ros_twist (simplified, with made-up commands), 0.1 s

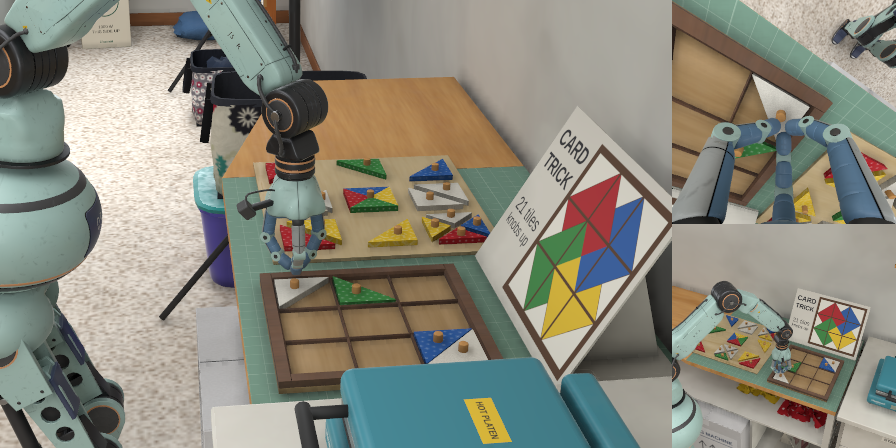R 411 -347 60, 0 0 -100, -1 100 0, 6, tips 0 -13 144, 9 5 143, -9 5 143. Base. Camera 242 -1875 842, 14 90 -42, 99 -14 2

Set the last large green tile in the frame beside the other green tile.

twist: {linear: {x: 0.056, y: 0.140, z: 0.044}, angular: {x: 0.00, y: 0.00, z: 0.00}}
gripper: {position: 0.023}
thumb: {thumb_x: 0.000, thumb_y: 0.000, thumb_z: 0.000}
index: {index_x: 0.000, index_y: 0.000, index_z: 0.000}
middle: {middle_x: 0.000, middle_y: 0.000, middle_z: 0.000}
cmd_vel: {linear: {x: 0.000, y: 0.000}, angular: {z: 0.00}}
